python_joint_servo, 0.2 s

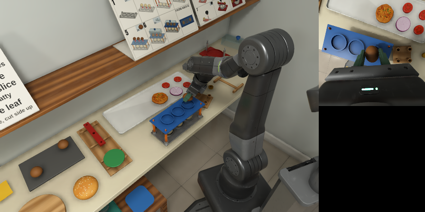R joints -8 14 104 22 44 -51, 468 53 162, 30 30 -90, 71 -70 0, 40. Torso joints 440. Base. Camera -302 415 935, 69 -19 -70, -32 -95 -5
arm.servo_j([-0.135, 0.239, 1.822, 0.387, 0.761, -0.897])
arm.gripper.move(0.040)
torso.move(0.440)
base.move(0.000, 0.000, 0.000)

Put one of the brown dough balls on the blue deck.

arm.servo_j([-0.128, 0.258, 1.833, 0.395, 0.735, -0.917])
arm.gripper.move(0.037)
